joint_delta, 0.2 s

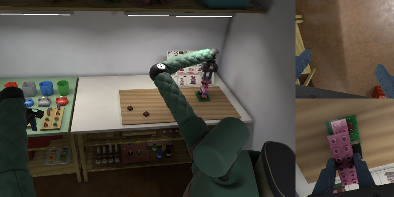R joints 113 47 74 86 -105 -90 -61, 58 -1046 178, 0 0 -100, 96 27 0, 31. L joints 113 15 -93 72 110 -99 57, 865 -51 326, 0 0 -100, 0 100 0, 110. Torso joints 453. Base. Camera 268 564 1071, 12 -81 -58, -98 -18 6

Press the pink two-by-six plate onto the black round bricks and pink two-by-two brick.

R499501501499500500506469 B500500500
